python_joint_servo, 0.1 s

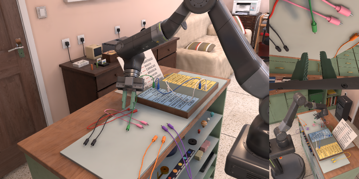R joints -10 46 70 41 80 59, 559 185 109, -28 61 -75, -89 -45 -3, 22. Torso joints 464. Base. Camera 38 799 562, 56 -71 -43, -80 -60 -4
arm.servo_j([-0.175, 0.806, 1.221, 0.716, 1.388, 1.034])
arm.gripper.move(0.022)
torso.move(0.464)
base.move(0.000, 0.000, 0.000)

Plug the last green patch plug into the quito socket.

arm.servo_j([-0.179, 0.867, 1.210, 0.750, 1.400, 1.009])
